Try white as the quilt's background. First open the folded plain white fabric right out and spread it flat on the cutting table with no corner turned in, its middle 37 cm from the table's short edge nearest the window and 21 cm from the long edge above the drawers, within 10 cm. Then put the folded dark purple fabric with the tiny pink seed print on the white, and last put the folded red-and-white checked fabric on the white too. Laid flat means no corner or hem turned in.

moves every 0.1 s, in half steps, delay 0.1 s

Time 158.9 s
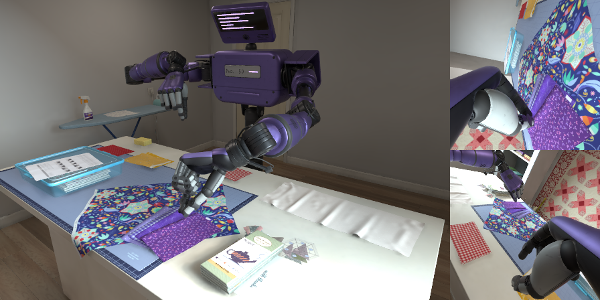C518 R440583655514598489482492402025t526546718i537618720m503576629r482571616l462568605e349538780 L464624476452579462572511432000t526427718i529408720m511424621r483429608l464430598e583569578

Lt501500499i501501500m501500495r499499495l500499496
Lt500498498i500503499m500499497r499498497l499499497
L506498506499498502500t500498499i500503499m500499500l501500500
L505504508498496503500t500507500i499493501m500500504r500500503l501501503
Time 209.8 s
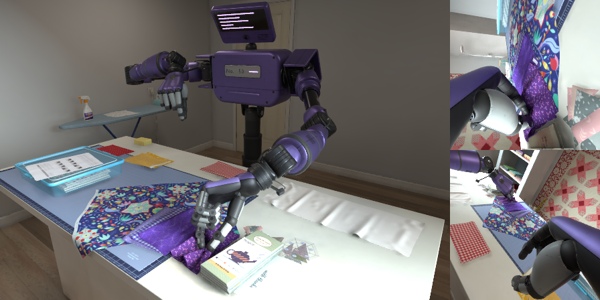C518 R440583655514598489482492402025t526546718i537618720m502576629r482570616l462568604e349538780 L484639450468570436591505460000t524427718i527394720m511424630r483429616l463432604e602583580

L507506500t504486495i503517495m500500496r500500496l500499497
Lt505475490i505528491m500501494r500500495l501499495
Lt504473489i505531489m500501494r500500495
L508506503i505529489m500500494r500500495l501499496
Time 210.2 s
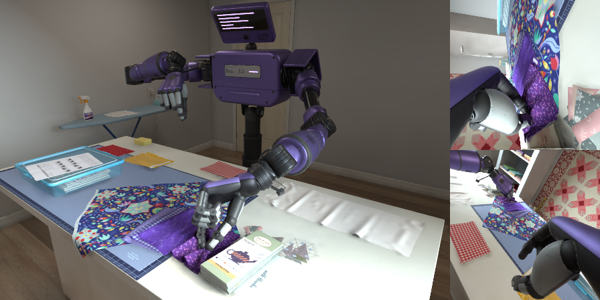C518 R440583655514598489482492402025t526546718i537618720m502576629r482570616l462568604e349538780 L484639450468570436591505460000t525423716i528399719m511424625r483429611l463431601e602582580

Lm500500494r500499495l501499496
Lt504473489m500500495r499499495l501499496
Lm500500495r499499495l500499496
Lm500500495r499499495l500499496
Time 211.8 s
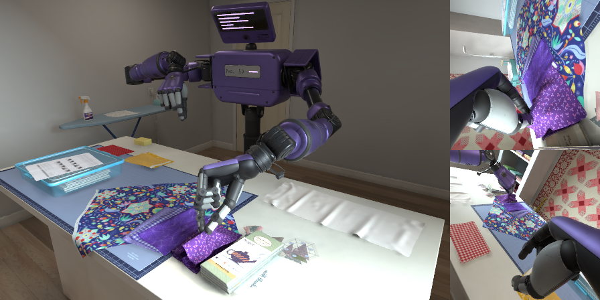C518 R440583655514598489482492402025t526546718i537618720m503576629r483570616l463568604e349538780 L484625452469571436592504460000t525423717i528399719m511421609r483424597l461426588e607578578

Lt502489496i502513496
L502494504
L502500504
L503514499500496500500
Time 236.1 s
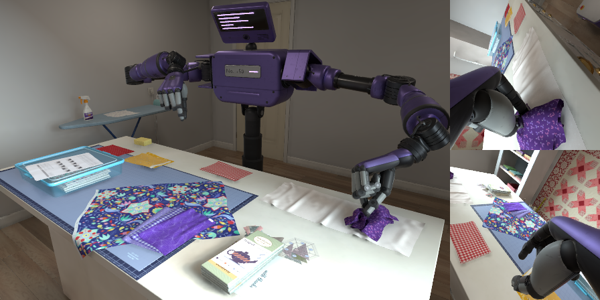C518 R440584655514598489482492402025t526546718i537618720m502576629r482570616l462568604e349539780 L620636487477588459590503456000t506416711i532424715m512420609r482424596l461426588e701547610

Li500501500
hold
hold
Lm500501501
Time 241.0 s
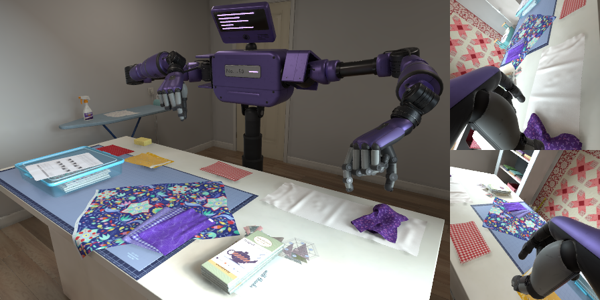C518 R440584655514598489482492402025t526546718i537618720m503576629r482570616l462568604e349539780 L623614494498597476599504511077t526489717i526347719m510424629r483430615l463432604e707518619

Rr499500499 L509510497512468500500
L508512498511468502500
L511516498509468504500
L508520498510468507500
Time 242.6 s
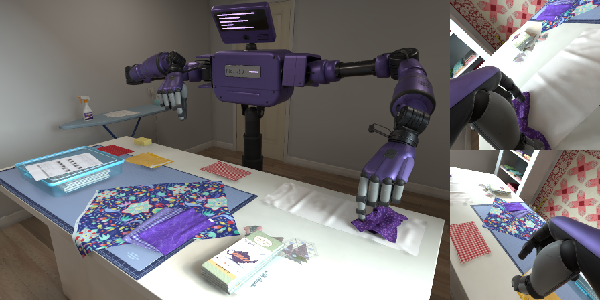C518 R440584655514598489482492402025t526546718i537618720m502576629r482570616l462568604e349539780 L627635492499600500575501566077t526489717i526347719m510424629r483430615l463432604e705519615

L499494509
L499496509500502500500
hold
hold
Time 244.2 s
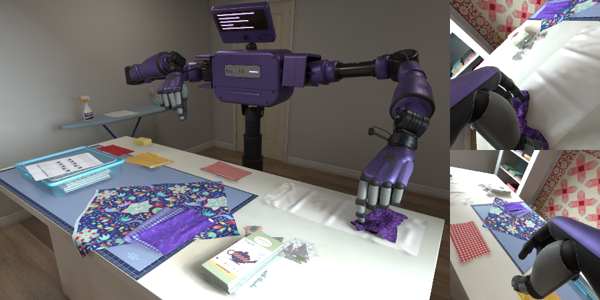C518 R440584655514598489482492402025t526546718i537618720m502576629r482570616l462568604e349539780 L627638492499600500575501566078t526489718i526347719m510424629r483430615l463432604e704521615

hold
hold
Rr499500500
L499498509
hold
L499498509t501500500
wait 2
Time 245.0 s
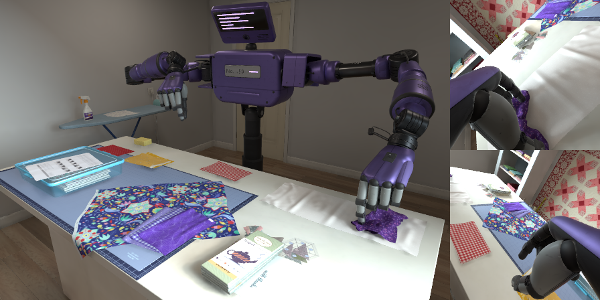C518 R440584655514598489482492402025t526546718i537618720m502576629r482570616l462568604e349539780 L627638492499600500575500566078t526490718i526347719m510424629r483430615l463432604e704521615

L497496508t500504499i500496500
L497496505t500514499i500487500
L495498504t500525499i500480500
L496498507t500519500i500487501
L497498508
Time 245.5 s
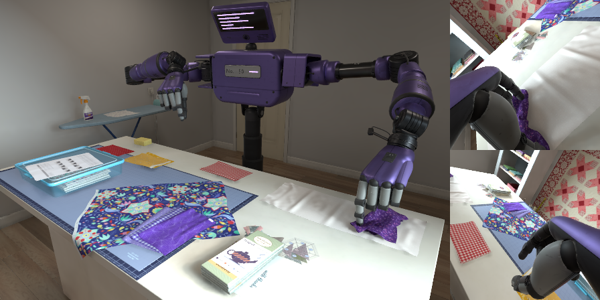C518 R440584655514598489482492402025t526546718i537618720m502576629r482570616l462568604e349539780 L626637491499600500575500566100t526505717i526333719m510424629r483430615l463432604e704522614

L497496505t500500501i500496500
L496496507
L497498508
L497498508
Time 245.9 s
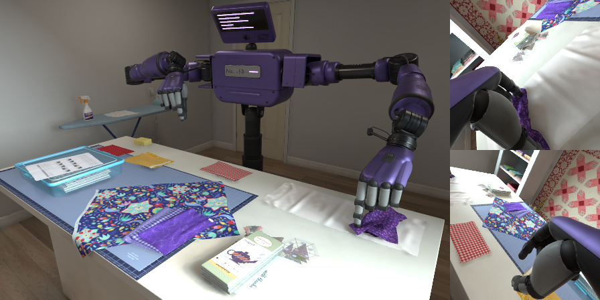C518 R440584655514598489482492402025t526546718i537618720m502576629r482570616l462568604e349539780 L625637490499600500575500566113t526514718i526324719m510424629r483430615l463432604e704524614

L497496508
L497496508
L498496506
L499498509
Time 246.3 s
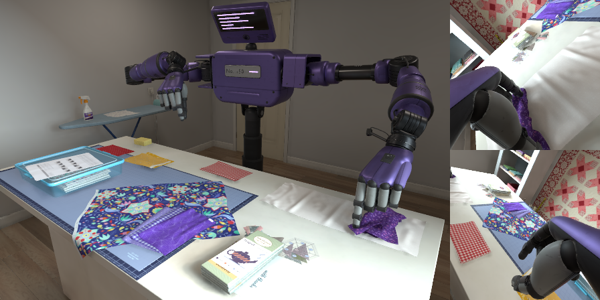C518 R440584655514598489482492402025t526546718i537618720m502576629r482570616l462568604e349539780 L624637489499600500575500566113t526513718i526324719m510424629r483430615l463432604e704527613

L499498509
L502498508
L502496508
L502496508
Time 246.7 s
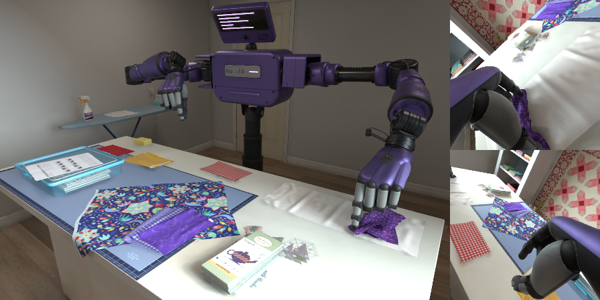C518 R440584655514598489482492402025t526546718i537618720m502576629r482570616l462568604e349539780 L622638488499600500576500566113t526513718i526324719m510424629r483430615l463432604e704530613

hold
hold
hold
hold
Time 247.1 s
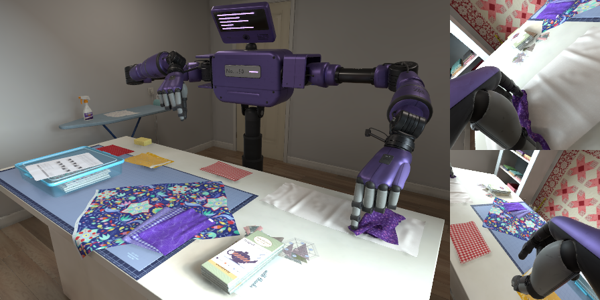C518 R440584655514598489482492402025t526546718i537618720m502576629r482570616l462568604e349539780 L622638488499600500576500565113t526513718i526324719m510424629r483430615l463432604e704532613

hold
Rr501500500
L508496513
hold
hold
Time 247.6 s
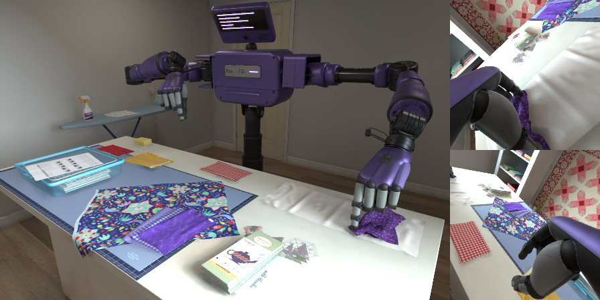C518 R440584655514598489482492402025t526546718i537618720m503576629r482570616l462568604e349539780 L622637487499600500576500566113t526513718i526324719m510424629r483430615l463432604e704532613

Rr499500500
hold
L507492514
L507470514
L505442515
L496424524
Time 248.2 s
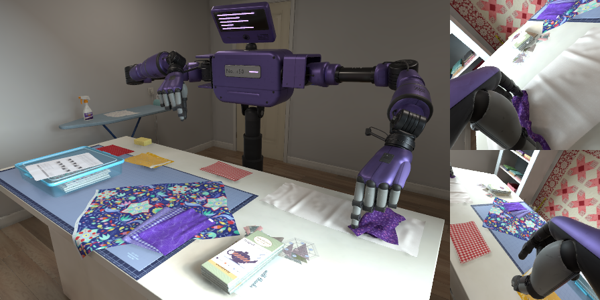C518 R440584655514598489482492402025t526546718i537618720m502576629r482570616l462568604e349539780 L622636488499600500575501566113t526513718i526324719m510424629r483430615l463432604e704529613

L483422534e503516502
L464424548e502502501
L447426559e497486501
L438426565
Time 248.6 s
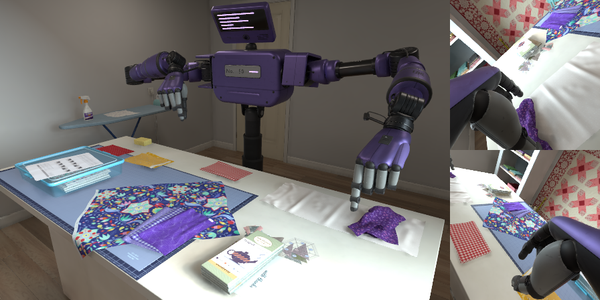C518 R440584655514598489482492402025t526546718i537618720m502576629r482570616l462568604e349539780 L619620492499600499575501567113t526513718i526324719m510424629r483430615l463432604e705515616

L440430563
L462454540
L484484518
hold
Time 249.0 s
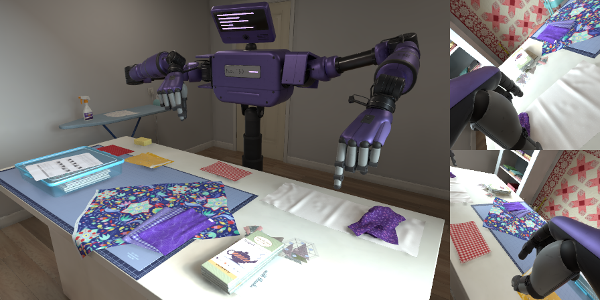C518 R439584655514598489482492402025t526546718i537618720m502576629r482570616l462568604e349539780 L609607502500600498575501566113t526513718i526324719m510424629r483430615l463432604e705502621

hold
hold
hold
L499494504
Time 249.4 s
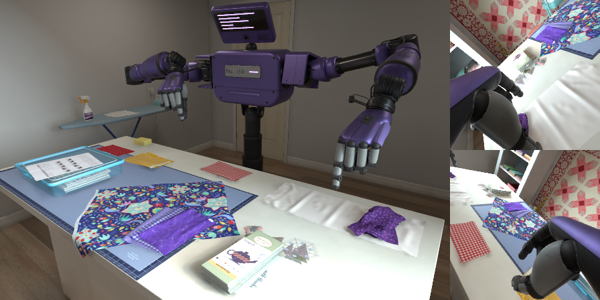C518 R440584655514598489482492402025t526546718i537618720m502576629r482570616l462568604e349539780 L608607502499600500576501566113t526513718i526324719m510424629r483430615l463432604e705504621

L498496503
hold
hold
L495496508i500501500
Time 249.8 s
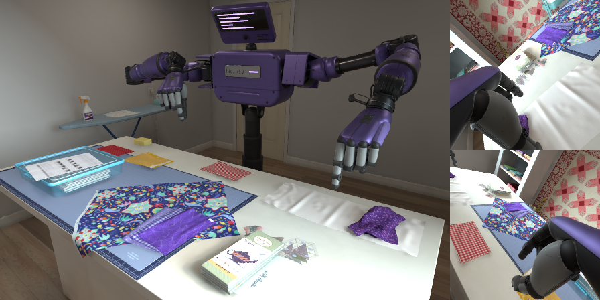C518 R440584655514598489482492402025t526546718i537618720m502576629r482570616l462568604e349539780 L608607502499600500576501565113t526513718i526324719m510424629r483430615l463432604e705504620

L466488523t500492500i500509500
L438480536t500489500i500512500
L450480529t500490500i500511500
Lt500491500i500511500
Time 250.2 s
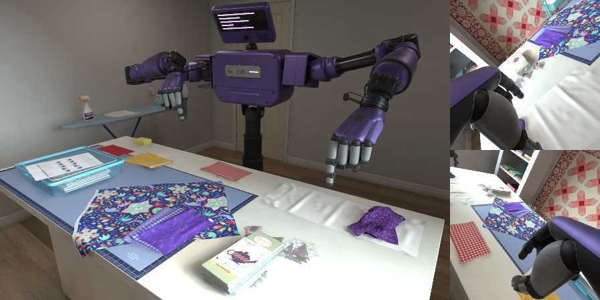C518 R440584655514598489482492402025t526546718i537618720m502576629r482570616l462568604e349539780 L601605505499600501575500566100t526505718i526333720m510424629r483430615l463432604e703503619

Rr501500500 L503498507t500490500i500512500
Lt500490500i500511500
Lt500491500i500511500
Lt500491500i500511500
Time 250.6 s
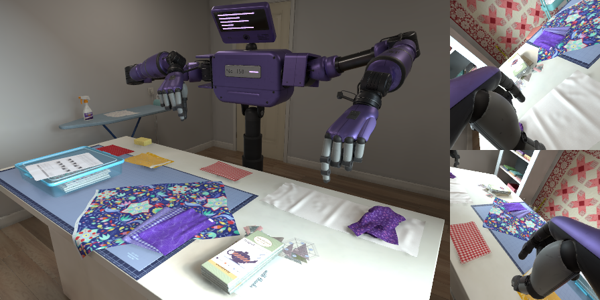C518 R440583655514598489482492402025t526546718i537618720m503576629r482570616l462568604e349539780 L599605506499600500576501565081t526493718i526348720m510424630r483430615l463432604e703501619

Rr499500500 Lt500491500i500511500
Lt500491500i500512500
L501500506499500502500t500491500i500511500
L495500508498502503500t500491500i500505500
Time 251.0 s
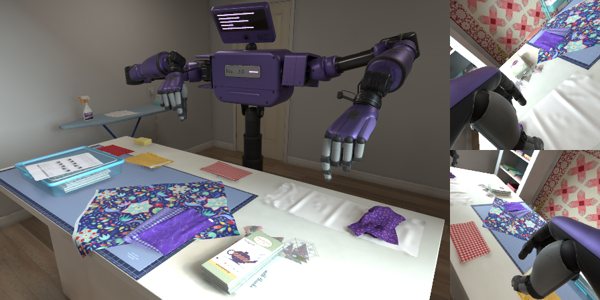C518 R440584655514598489482492402025t526546718i537618720m502576629r482570616l462568604e349539780 L598604506499600500576501565063t526482718i526362720m510424629r483430615l463432604e703502619

L485502512497504505500t500490500i500504500e487528472
L480504513497506508500t500490500e489532473
L474508514498508511500t500496499i500509499m500500499r500500499l500499499e490542472
L466510516497510512500t500499500i500501500m500500501r500500501l500499500e493554471
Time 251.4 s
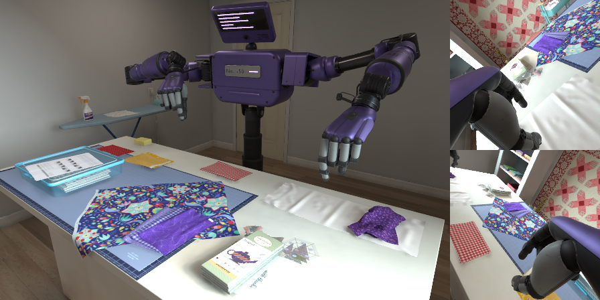C518 R440583655514598489482492402025t526546718i537618720m502576629r482570616l462568604e349539780 L595605507495600498577505564047t526470718i526369720m510424629r483430615l463432604e704503619

L460510517496510514500t500495499i500505499m501500500r500500499l500500499e496558473
L454508520494510517500t500498500i500497500m500500501r500500501l501500501e498564475
L450508522492510519500e498572475
L444508521491508521500e498580475
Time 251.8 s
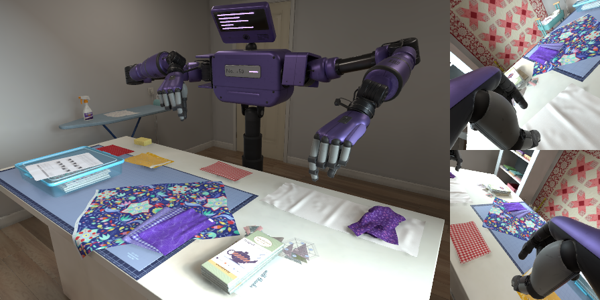C518 R440584655514598489482492402025t526546718i537618720m502576629r482570616l462568604e349539780 L585608509485599496580515558040t526465717i527373719m511424629r483430615l463432604e705508618

L441508521490508522500e498588475
L435506522489508524500e500594478
L435504522488508526500e495598475
L434504521488506526500
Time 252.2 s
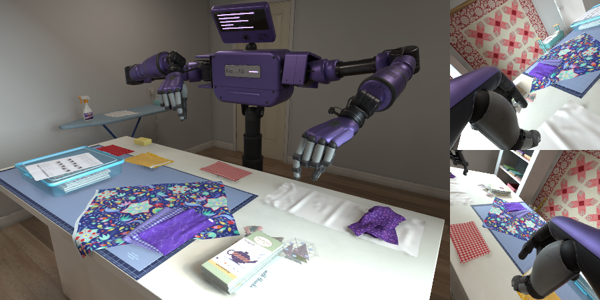C518 R440584655514598489482492402025t526546718i537618720m502576629r482570616l462568604e349539780 L570609511470595490580531551043t527466718i527370719m511424630r483430616l463431605e706517617

L436500518487502527500
L437500519487500527500
L440502518486498525500
L441504517487494523500
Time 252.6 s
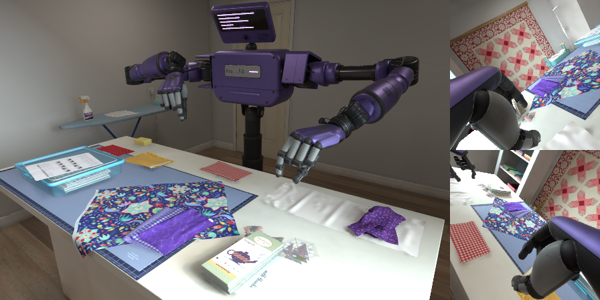C518 R440584655514598489482492402025t526546718i537618720m502576629r482570616l462568604e349539780 L554610513454587482574549546043t527466718i527370719m511424630r483430616l463431605e705529615

L445506514489492521500
L445508514487490523500
L440508511489488521500e467624481
L441510509492484519500
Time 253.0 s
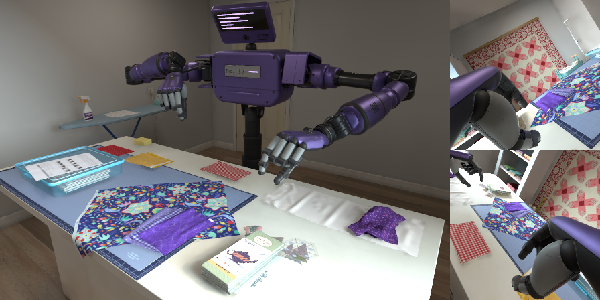C518 R440584655514598489482492402025t526546718i537618720m502576629r482570616l462568604e349539780 L538610514443577471563563545043t527466718i527370719m511424630r483430616l463431605e703545612

Rr501500500 L435500505497480519500e449620476
L439500506501478517500e443606474
L448494502506476516500e442596476
L455492504512474515500e436594477
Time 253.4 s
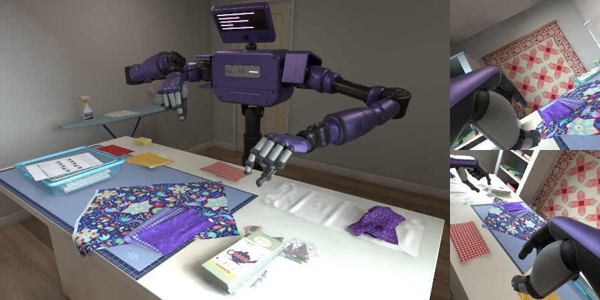C518 R439584655514598489482492402025t526546718i537618720m503576629r482570616l462568604e349539780 L523611513439570462548571552043t527466718i527370719m511424630r483430616l463431605e696564609

Rr499500499 L461502508517474511500e435588479
L462510518517478506500e433578478
L461514527518480502500e427574476
L457514536520484499500e423570476
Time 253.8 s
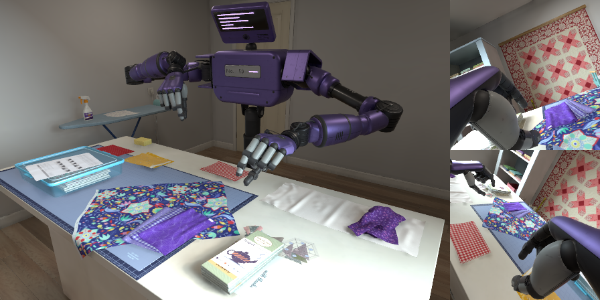C518 R440584655514598489482492402025t526546718i537618720m502576629r482570616l462568604e349539780 L514612514441570459531566568043t527466718i527370719m511424630r483430616l463431605e687578606

L453516550520488494500e417564474
L451514561520492491500e413556472
L450510570518496488500e412548471
L450508577517500485500e409542471
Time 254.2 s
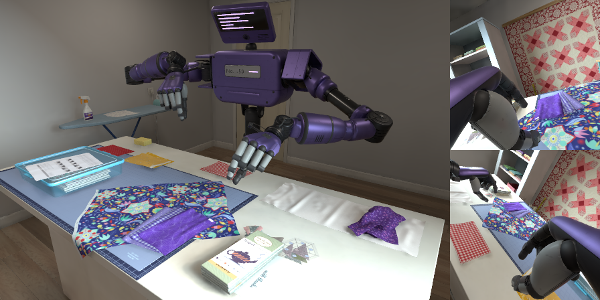C518 R440584655514598489482492402025t526546718i537618720m502576629r482570616l462568604e349539780 L504616524448577464524554581043t527466718i527370719m511424630r483430616l463431605e674589602

L451506585518504483500
L455506590518506480500
L460504594516510479500
L465502597516512479500
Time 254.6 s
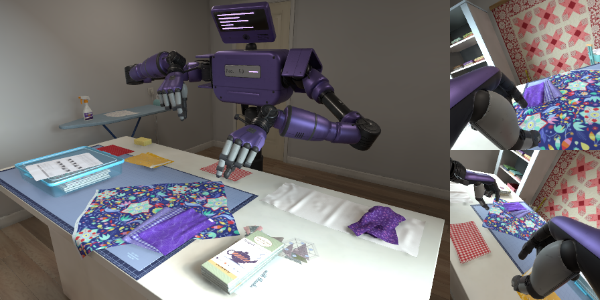C518 R440584655514598489482492402025t526546718i537618720m502576629r482570616l462568604e349539780 L495619543458587475530539587043t526466718i527370719m511424630r483430616l463431605e658596597

L473500597514514478500e416516479
L478498596513516477500e419514481
L483496592511518479500e423508483
L489494586511516479500
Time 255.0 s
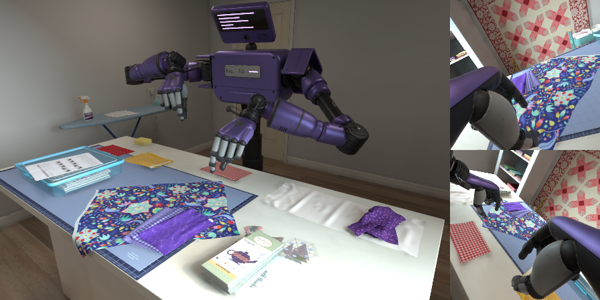C518 R440584655514598489482492402025t526546718i537618720m502576629r482570616l462568604e349539780 L489621564470594487542526587043t527466718i527370719m511424630r483430616l463431605e643599593

L495494580509516479500
L498492573508516481500
L501490568508516481500
L505490558505514482500e444498490
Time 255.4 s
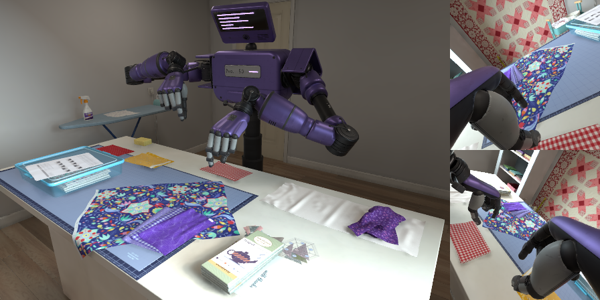C518 R440584655514598489482492402025t526546718i537618720m502576629r482570616l462568604e349539780 L488620582483598495555514582043t527466718i527370719m511424630r483430616l463431605e631599590

L505492551504514483500e451502494
L506492542504512486500
L508492536505510489500
L506494528503508492500
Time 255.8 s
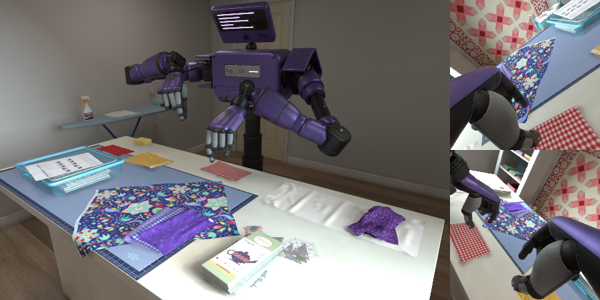C518 R440584655514598489482492402025t526546718i537618720m502576629r482570616l462568604e349538780 L490619594494600498564505577043t527466718i527370719m511424630r483430616l463431605e622598588

L504494519502506494500
L504496512
Rr501500500 L503496507
L502498504501500498500
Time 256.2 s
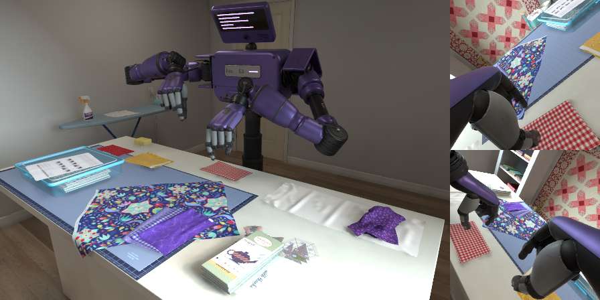C518 R439584655514598489482492402025t526546718i537618720m502576629r482570616l462568604e349539780 L491618599499600499567502574043t527466718i527370719m511424630r483430616l463431605e619597587

hold
hold
Rr499500500
hold
